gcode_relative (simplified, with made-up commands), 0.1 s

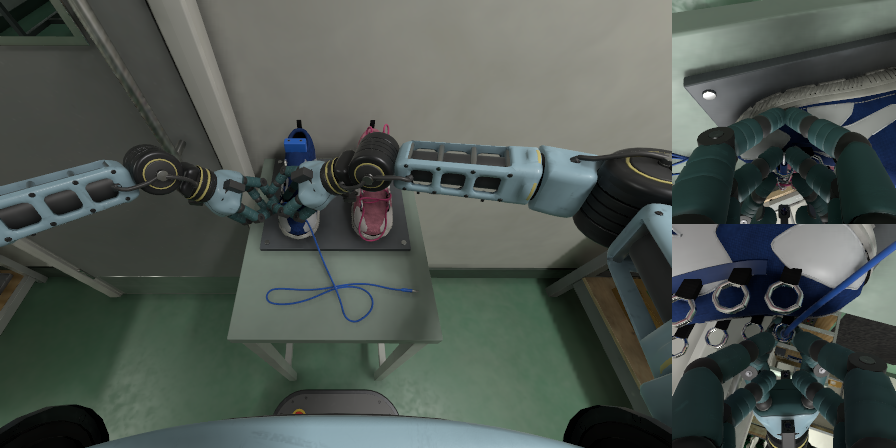R 498 110 935, 19 76 -63, -96 -1 -29, 14, tips 19 -15 131, 19 15 131, -19 15 131, -19 -15 131. L 509 147 894, 26 -59 -76, 95 0 32, 0, tips 19 7 131, 19 -6 131, -19 -8 131, -19 9 131. Base. Head 0 55. Camera 141 1 1371, 56 0 -83, 0 -100 0

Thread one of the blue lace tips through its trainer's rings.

T1 G91 G1 X-0.3 Y0.7 Z2.3 A0.0 B0.0 C0.0 S13.7
T2 G91 G1 X0.3 Y5.6 Z-0.8 A0.9 B-0.4 C0.0 S0.2
